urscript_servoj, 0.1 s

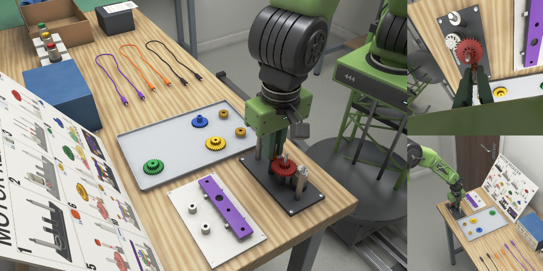R joints -9 30 117 0 33 -73, 728 101 52, 0 0 -100, 99 -15 0, 12. Torso joints 552. Camera 1102 401 514, -44 -62 -66, -80 60 -4
servoj([-0.1492, 0.5275, 2.0427, 0.0008, 0.5695, -1.2738])
rq_move(226)
set_torso([0.552])

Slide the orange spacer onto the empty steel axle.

servoj([-0.1492, 0.5295, 2.0441, 0.0012, 0.5658, -1.2742])
rq_move(255)
